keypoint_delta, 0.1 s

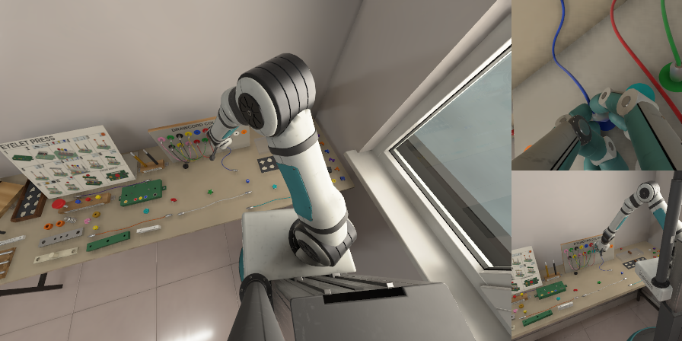R -178 699 572, -15 81 57, -22 -59 77, 29, tips 0 28 100, 7 -7 144, 15 13 145, -16 12 144, -8 -7 144. Base. Camera 837, 0 87 49, 100 0 0

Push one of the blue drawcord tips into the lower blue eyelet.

R498501511503510487496491512t500500501i482511486m502514503r499516505l518509487
